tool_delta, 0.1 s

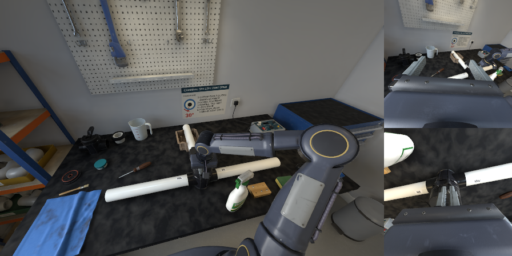R 50 560 390, -1 99 14, -100 0 -9, 8. L -424 240 135, 27 19 95, 96 -10 -25, 110. Base. Camera 744, 0 60 80, 100 0 0

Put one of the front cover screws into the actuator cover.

R499500500500503500497 L500500500 B500500500
